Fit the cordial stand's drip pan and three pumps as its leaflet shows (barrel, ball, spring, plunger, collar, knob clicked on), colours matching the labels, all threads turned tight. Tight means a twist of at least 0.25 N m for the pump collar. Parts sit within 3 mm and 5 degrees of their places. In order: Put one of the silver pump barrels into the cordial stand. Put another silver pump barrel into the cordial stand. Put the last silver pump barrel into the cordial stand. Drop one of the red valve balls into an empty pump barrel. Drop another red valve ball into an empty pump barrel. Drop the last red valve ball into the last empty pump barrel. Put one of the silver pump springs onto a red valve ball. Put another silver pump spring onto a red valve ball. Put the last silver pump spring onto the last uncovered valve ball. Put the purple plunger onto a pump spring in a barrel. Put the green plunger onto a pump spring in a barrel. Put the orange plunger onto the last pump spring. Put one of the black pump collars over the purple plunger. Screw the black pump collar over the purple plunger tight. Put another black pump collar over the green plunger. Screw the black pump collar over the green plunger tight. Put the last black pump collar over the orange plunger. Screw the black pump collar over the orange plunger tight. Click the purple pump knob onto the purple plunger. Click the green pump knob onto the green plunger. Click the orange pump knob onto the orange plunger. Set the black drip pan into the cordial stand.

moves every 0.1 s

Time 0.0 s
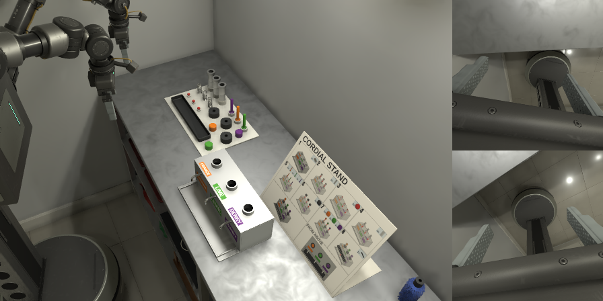C546 R415698487500600500519500402110e367620432 L405718585500600500519500402110e345643600

hold
R500498500 L500498500
R500492500e500492500 L500492500e500492500
R500485500e500484500 L500484500e500484500
R500477500e500477500 L500476499e500477500
R499472499e498476500 L499471499e499474498
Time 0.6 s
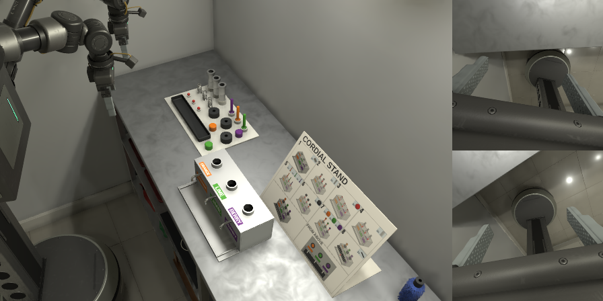C546 R415693488500600500519500402110e367615432 L406712585500600500519500402110e345638600

R499470499e498476500 L499471500e499474498
R500473500e499476500 L500474500e500475499
R500477500e500476500 L500477500e501477500
R500477500e500476500 L501477500e500476500
R500477500e500476500 L500477500e500477500
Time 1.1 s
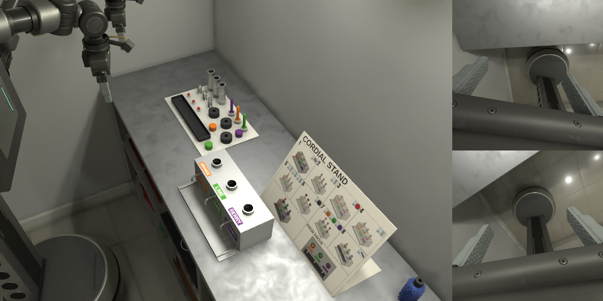C546 R415682487500600500519500402110e367603432 L405701585500600500519500402110e344626599

R500476500e500476500 L500477500e500477500
R500477500e500477500 L499477499e500477501
R500476500e500477500 L500476500e500477500
R500479500e501477500 L500479500e500478501
R500486500e503480499 L500485500e501482503
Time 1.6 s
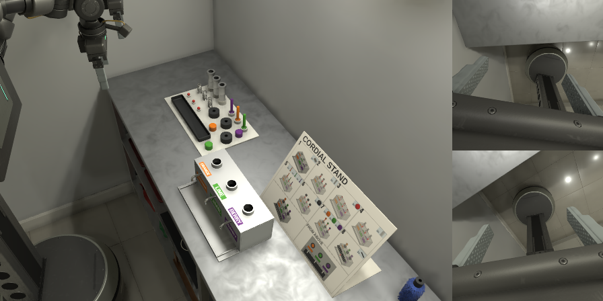C546 R415669488500600500519500402110e367592432 L405689585500600500519500402110e344615599

hold
R500499500
hold
hold
hold
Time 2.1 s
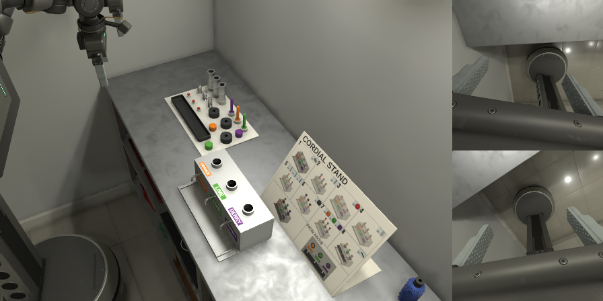C546 R415668488500600500519500402110e368590432 L405687585500600500519500402110e345613600

hold
B501500496
B503500487
B505500474
R502500498 L503500498 B508500461
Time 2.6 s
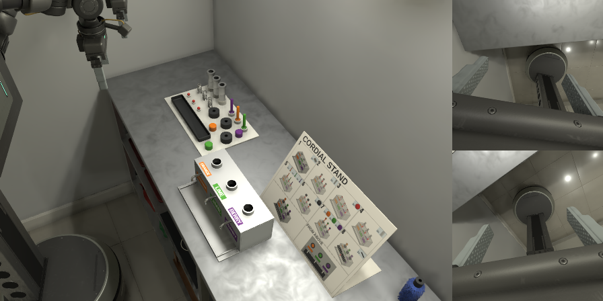C546 R416668483500600500515500401110e367590430 L412687581500600500515500401110e350613599

B510500450
R502500496 B512499440
B514499432
L500499498 B515499427
B516499423
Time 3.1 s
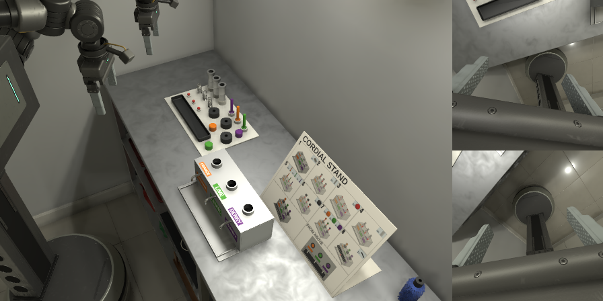C546 R423668456500600500492500400110e363589417 L441687552500600500491500400110e383613585

B517499419
R499500499 L500500499 B517499418
B516499420
B516499423
B515499430
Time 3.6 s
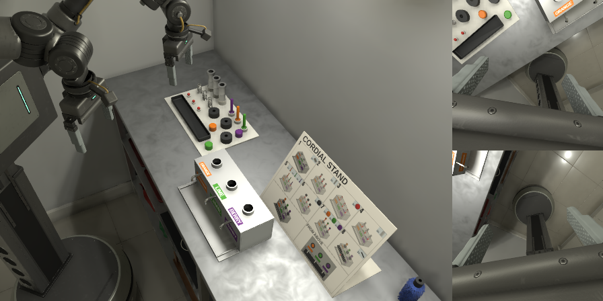C546 R422668422500600500464500407110e353589403 L467687510500600500464500407110e421613558

B513499438
B511499447
R499499502 L499499502 B508499458
L499499502 B506499470
L499499503 B504500483
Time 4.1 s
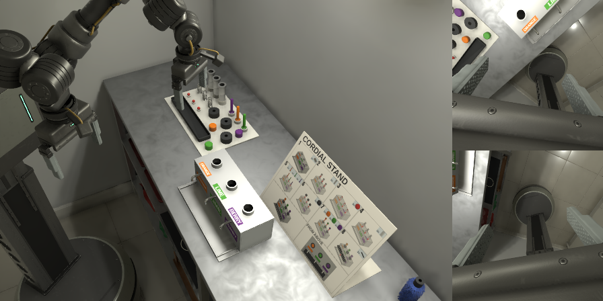C546 R417668404500600500449500414110e345589395 L476687484500600500449500414110e439613536

R500499503 L498499504 B504500496
B510500514
L500500502 B522500532
R503501501 L503502501 B535501550
L506504500 B544502563
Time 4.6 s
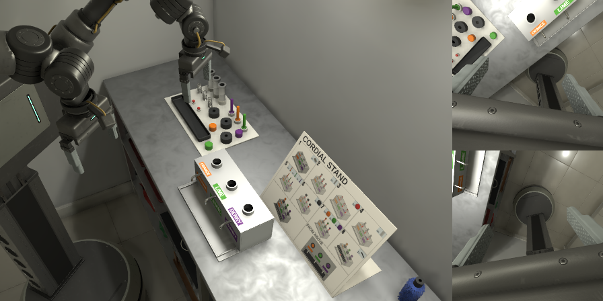C546 R431667410501600500458500409110e358589393 L481687494501600500458500409110e442613540

R508503499 B548503569
L504502502 B547503566
B543502559
B534501546
B521501531
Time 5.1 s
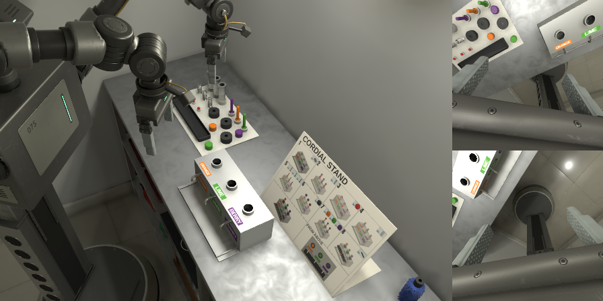C546 R463668425500600500477500403110e394590393 L494688518500600500477500403110e444613555

L496497497
R495498497 L496497496
hold
hold
hold
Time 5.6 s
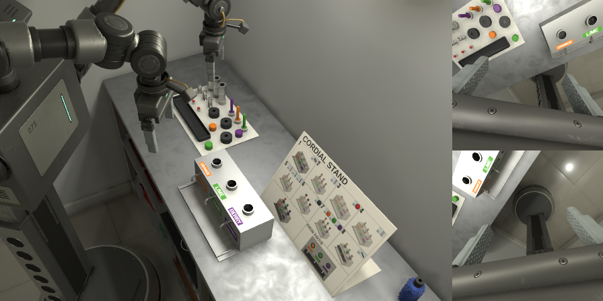C546 R462668425500600500479500402110e397589394 L492687519500600500479500402110e443613557

hold
hold
R499500500
hold
hold
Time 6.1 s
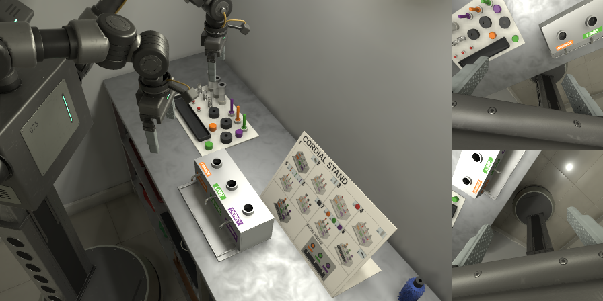C546 R463668425500600500479500402110e397590394 L493687519500600500478500402110e444613556

hold
R495500494 L501511503
R487500487 L501524508500501500500
R477500478 L500537520500503500500
R471499473e480492468 L500542530500505500500
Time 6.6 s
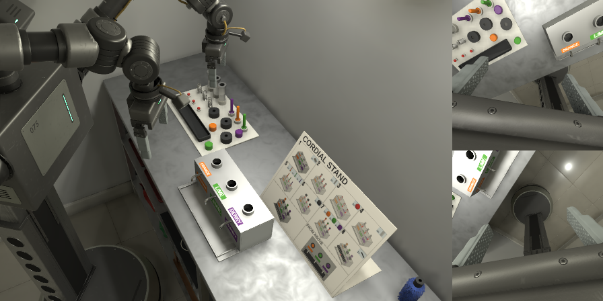C546 R457668420500600500479500402110e393588390 L494697523500600500476500403110e445617560

R467499469e482494460 L500543541500507500500
R467499469e483497455 L500542546500508500460
R468500468e484500455 L501540550500508500460
R470500470e485504457 L502538552500508500460
R474500474e488505463 L502536554500509499460e491533531
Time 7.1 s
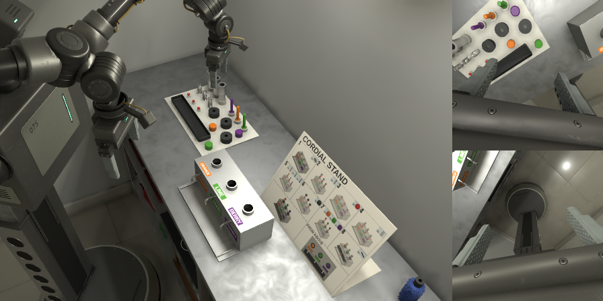C546 R442668405501600500479500402110e385587369 L494716546499600499464499407079e443630575

R480500481e493506472 L501534554501509499462e490533530
R489500489e497504484 L501533555501509499500e490536528
Re500502494 L502532556501509500500e490533524
R500500500 L502532557500509500500e491534522
L502531557500509500500e491529518
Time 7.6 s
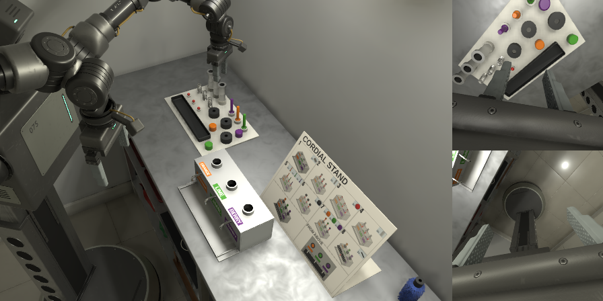C546 R438668402500600500478500402110e383588361 L495732572500600499450499413048e439646588

L501530557500509500500e493529515
L502529556501510499500e496528511
L501528555501509499500e499527508
L502527553501509499500e501526505
L502523543501507500500
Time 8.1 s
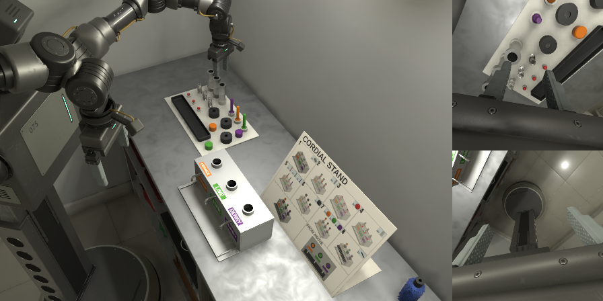C546 R438668402500600500478500402110e383588361 L496746598500600500437500422048e437660593

L502518532501505500500
L502509516
hold
L500499500
hold
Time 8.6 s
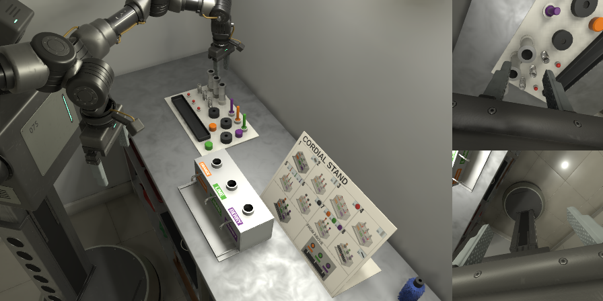C546 R438668401500600500479500402110e383588361 L496749604500600500435500424048e439663592

hold
L501509500
L501519499e501512501
L500530499e502518501
L500534500e503522501
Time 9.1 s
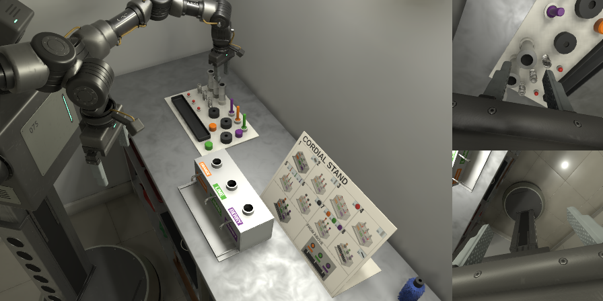C546 R438668402500600500479500402110e383588361 L496757604500600501435500424048e440666592

L500533500e504521500
L500528500
L500519500499501499500
L500512500
hold
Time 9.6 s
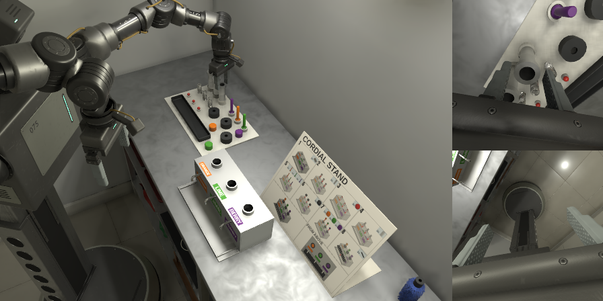C546 R438668402500600500479500402110e383588361 L496768604500600500435500424048e441674592

hold
hold
L500500500500499500474
hold
hold
hold
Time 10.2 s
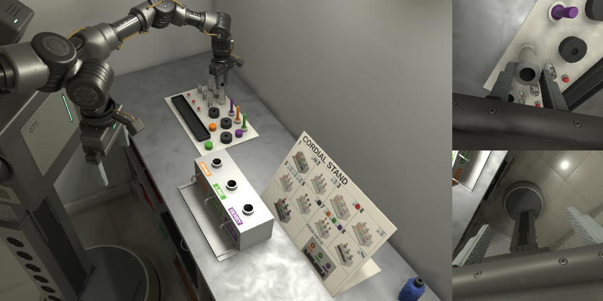C546 R438668402500600500479500402110e383588361 L496768604500600500435500424034e441674592

hold
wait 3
L500488499
L500476499
L501462495
L501456488
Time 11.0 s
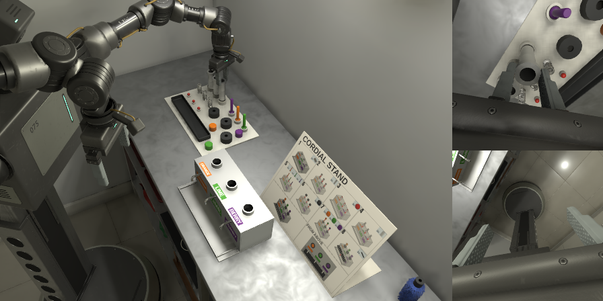C546 R438668402500600500479500402110e383588361 L497761604500600500435500424034e440671593

L504454474
L506458460
L508464448e506479493
L510471442e512478488
L510477439e516477484
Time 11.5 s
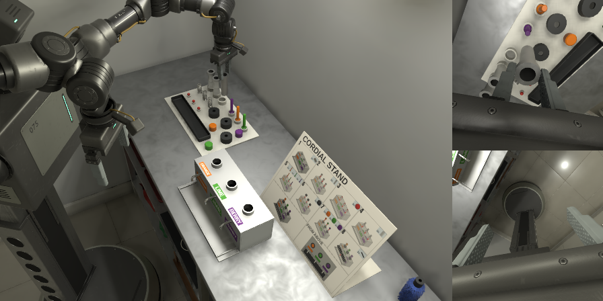C546 R438668402500600500478500402110e383588361 L499742586501600500435500424034e440662591

L510481437e519481481
L509485437e520480478
L510487436e522479474
L510489436
L510490436
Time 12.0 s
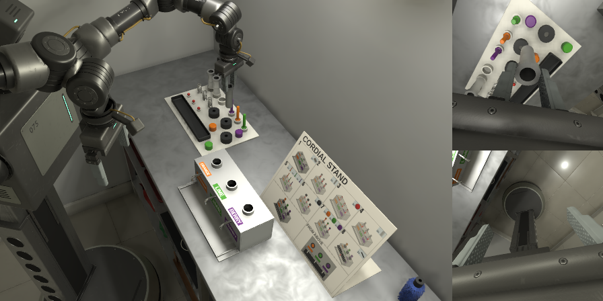C546 R438668402500600500479500402110e383588361 L504735556500600500435500424034e450652580

L510492435
L510493435e526484460
L510494435e525483457
L510493436e524486455
L510495435e524493454
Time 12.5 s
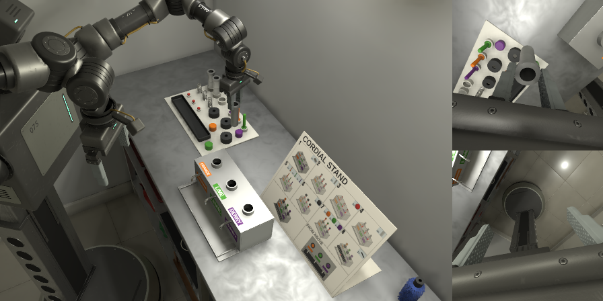C546 R438668402500600500479500402110e383588361 L509732525500600500435500424034e462646561

L510496436
L510497436
L510498436
L510498436
L510498436e513499441
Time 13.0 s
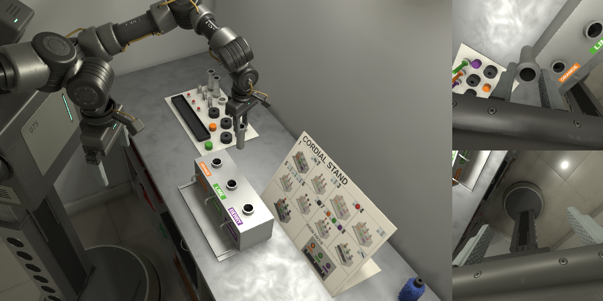C546 R438668402500600500479500402110e383588361 L513731495500600500435500424034e472646537

L510498435
L510499436
L510500435
L510501436
L510501437
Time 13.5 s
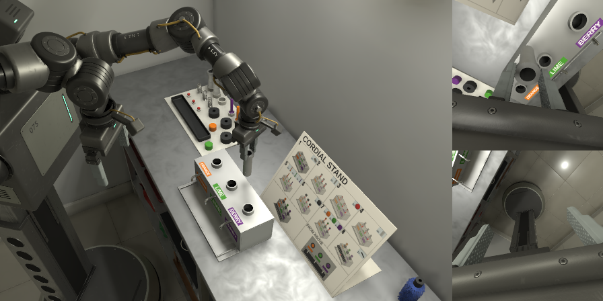C546 R438668402500600500479500402110e383588361 L518731464500600500435500424034e474648506

L509501440
L507501450
L506501464
L504500481
L502499493
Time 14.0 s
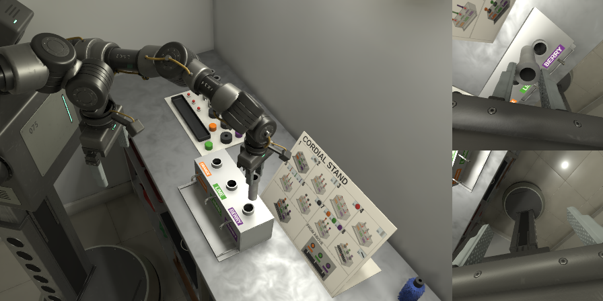C546 R438668401500600500478500402110e383588361 L521732443500600500435500424034e469655478

hold
hold
hold
hold
hold
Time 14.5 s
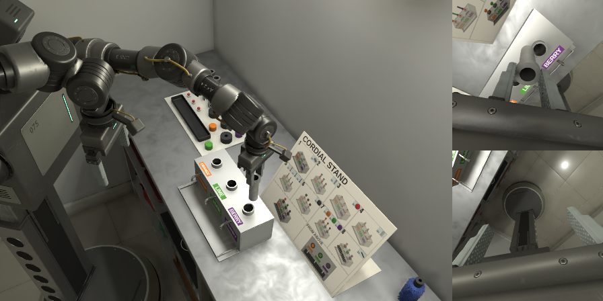C546 R438668402500600500479500402110e383588361 L521732443500600500435500424034e468656477

hold
hold
hold
L496502495
L492504488
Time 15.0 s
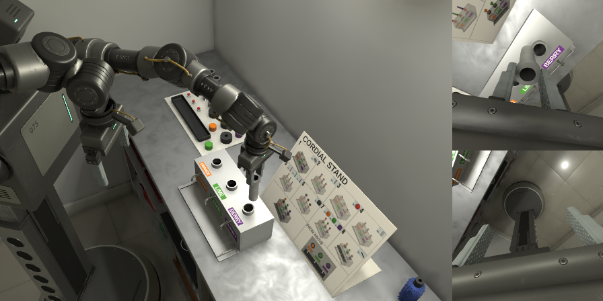C546 R438668402500600500479500402110e383588361 L521732443500600500435500424034e468656477

L489506484
L490505485
L493506490
L497508496
L499509500e501502501
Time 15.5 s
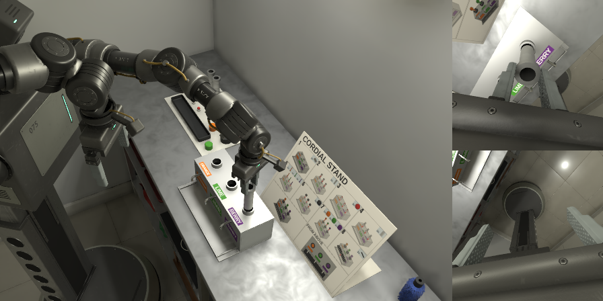C546 R438668401500600500478500402110e383588361 L517735437500600500435500424034e468657475

L500509501
L500508501
L500508501
L499505500
hold
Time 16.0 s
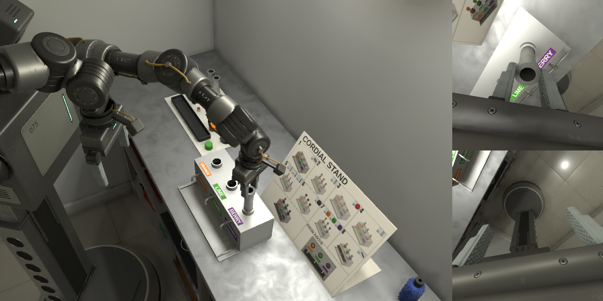C546 R438668401500600500479500402110e383588361 L518739437500600500435500424034e469659476

hold
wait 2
L500507500
L500515500
L500527500
L500533500
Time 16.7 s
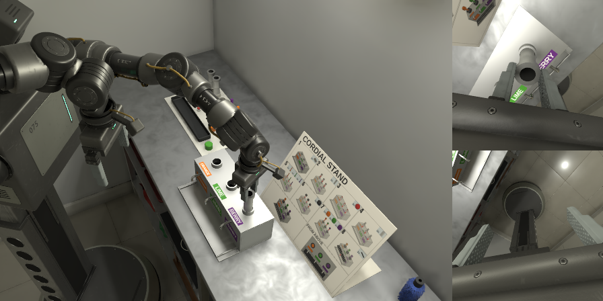C546 R438668401500600500479500402110e383588361 L517743437500600500435500424034e469663476

L500535500
L500532500
L500524500
L500515501500500500514
L500506501
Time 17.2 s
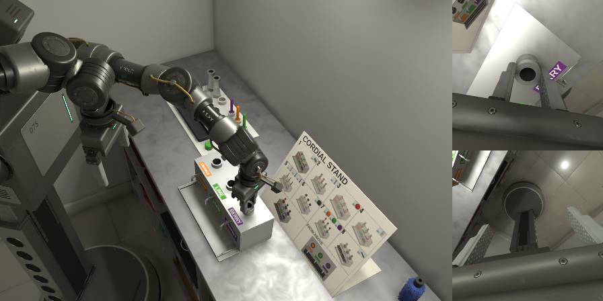C546 R438668401500600500479500402110e383588361 L518758437500600500435500424034e469672474

hold
hold
L500500500
hold
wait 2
L500489500
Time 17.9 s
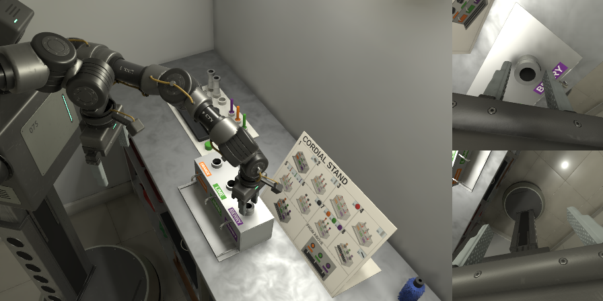C546 R438668401500600500479500402110e383588361 L518758437500600500435500424048e469673474

L499479502
L498473511
L496477524
L494482541e517473557
L492488555e516476569
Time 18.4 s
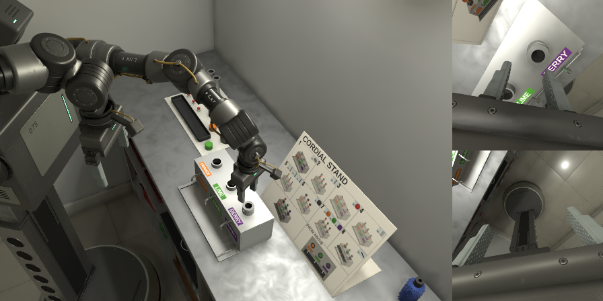C546 R438668401500600500478500402110e383588361 L516749445500600500435500424048e474663487

L490492563e512479575
L489496564e507487571
L489497564
L489499564
L489501563
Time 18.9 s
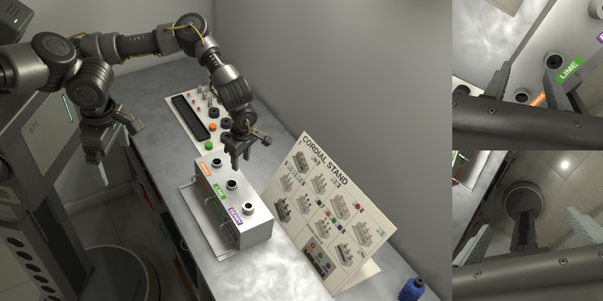C546 R438668401500600500479500402110e383588361 L512746475500600499435500424048e477656521

L490502563
L490503564
L490503565e485498554
L489503565e482498552
L489503563e479499551
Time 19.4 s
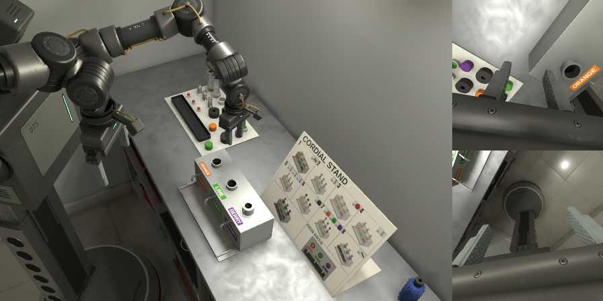C546 R438668402500600500479500402110e383588361 L507748505500600499435500424048e471656549

L489504563e477502549
L490505564
L490505564
L490505565
L490505564
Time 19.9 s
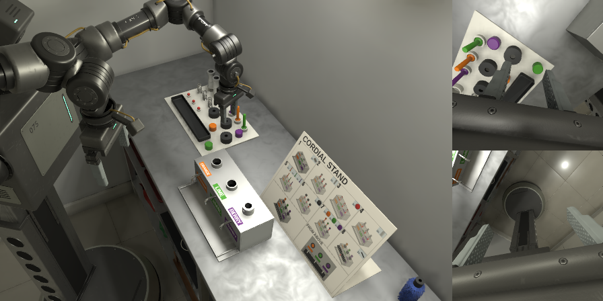C546 R438668402500600500479500402110e383588361 L503750535500600499435499424048e459658572

L490505563501500500500e472505534
L489506563e472504531
L490506563
L490506563
L490506563
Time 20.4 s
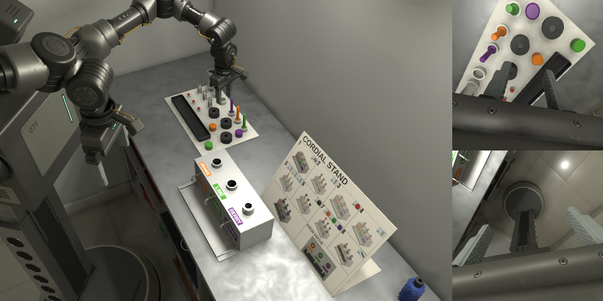C546 R438668401500600500478500402110e383588361 L498753565500600500435500424048e446661587

L490506564
L490507564
L490507563
L489507563
L490507562e490513508
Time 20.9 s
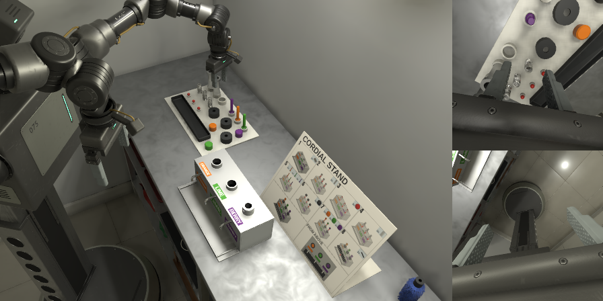C546 R438668402500600500479500402110e383588361 L493756596500600500435500424048e436666595

L491507559
L493506549
L495504536
L498501519
hold
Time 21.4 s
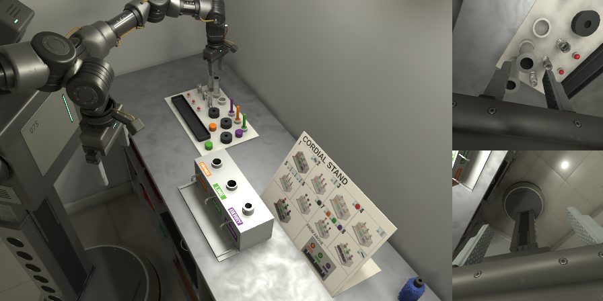C546 R438668402500600500479500402110e383588361 L490759617500600500435500424048e436670595

L500499500
hold
hold
L500508499
L500516498
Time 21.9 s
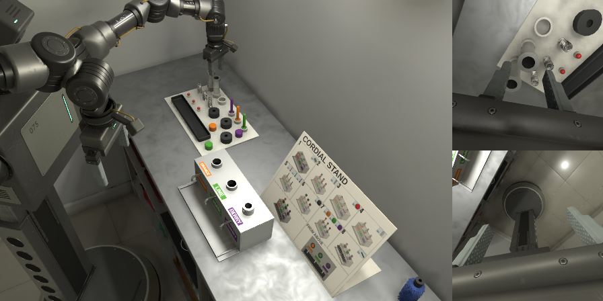C546 R438668402500600500479500402110e383588361 L490759617500600500435500424048e436670595

L500522498
L501521499
L500516499
L500510500e501510500
hold
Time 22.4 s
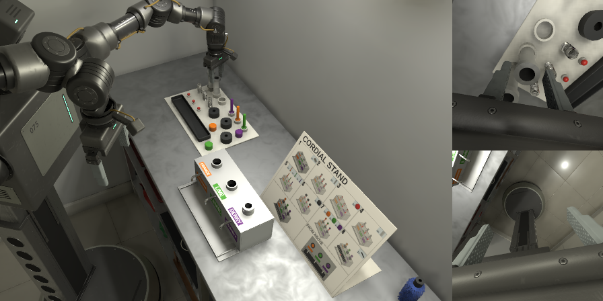C546 R438668402500600500479500402110e383588361 L490768616500600500435500424048e438675594

hold
hold
L499500499500500500474
hold
hold
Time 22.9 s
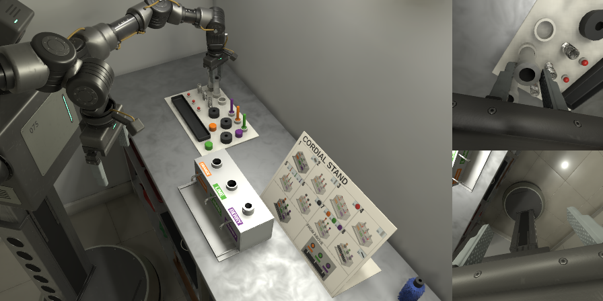C546 R438668402500600500479500402110e383588361 L490768617500600500435500424034e437676594

L500499500
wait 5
L500499499
hold
hold
hold
L500488500
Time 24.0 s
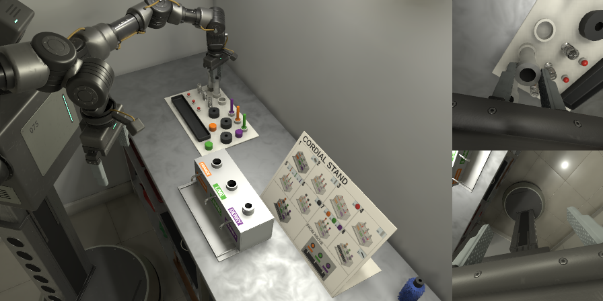C546 R438668402500600500479500402110e383588361 L490768616500600500435500424034e437676594

L500476499
L501468493
L501467485
L503469469
L506472455
